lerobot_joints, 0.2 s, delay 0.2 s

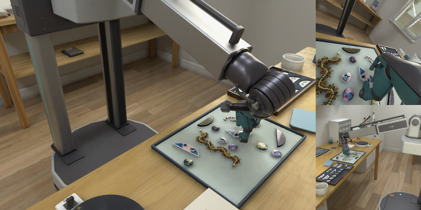R joints 4 73 300 27 -101 -138, 703 22 767, -2 3 -100, -67 74 4, 17, tips 17 23 104, 17 73 105, 7 36 86, -9 32 78, -18 32 70. Torso joints 697. Base. Camera 989 -553 1234, -63 57 -53, 67 74 0
{"j1.pos": 4.4, "j2.pos": 72.6, "j3.pos": 299.9, "j4.pos": 26.7, "j5.pos": -101.4, "j6.pos": -137.9, "grip.pos": 18, "thumb_x.pos": 16.6, "thumb_y.pos": 22.6, "thumb_z.pos": 104.1, "index_x.pos": 17.0, "index_y.pos": 72.9, "index_z.pos": 105.4, "middle_x.pos": 6.7, "middle_y.pos": 36.0, "middle_z.pos": 86.4, "ring_x.pos": -8.6, "ring_y.pos": 31.7, "ring_z.pos": 78.0, "little_x.pos": -18.4, "little_y.pos": 32.3, "little_z.pos": 70.0, "t1.pos": 696.8, "forward.pos": 0.0, "left.pos": 0.0, "turn_left.pos": 0.0}

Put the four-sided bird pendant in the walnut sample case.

{"j1.pos": 4.6, "j2.pos": 72.3, "j3.pos": 301.1, "j4.pos": 26.5, "j5.pos": -101.1, "j6.pos": -138.1, "grip.pos": 18, "thumb_x.pos": 16.6, "thumb_y.pos": 22.4, "thumb_z.pos": 104.1, "index_x.pos": 16.6, "index_y.pos": 72.5, "index_z.pos": 105.3, "middle_x.pos": 6.7, "middle_y.pos": 36.1, "middle_z.pos": 86.5, "ring_x.pos": -8.6, "ring_y.pos": 31.6, "ring_z.pos": 77.7, "little_x.pos": -18.0, "little_y.pos": 32.7, "little_z.pos": 70.0, "t1.pos": 696.8, "forward.pos": 0.0, "left.pos": 0.0, "turn_left.pos": 0.0}
